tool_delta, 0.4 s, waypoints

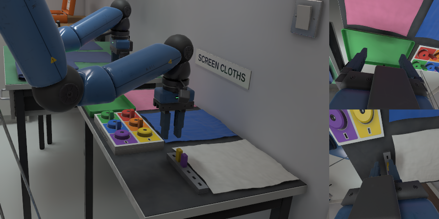R 44 388 896, 0 100 1, 92 0 39, 27. L -147 342 1332, 0 100 0, 38 0 -93, 94. Base. Camera 472, 2 34 94, 100 -7 0

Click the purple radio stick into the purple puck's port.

R439509515500499500500 L500500500 B500500500
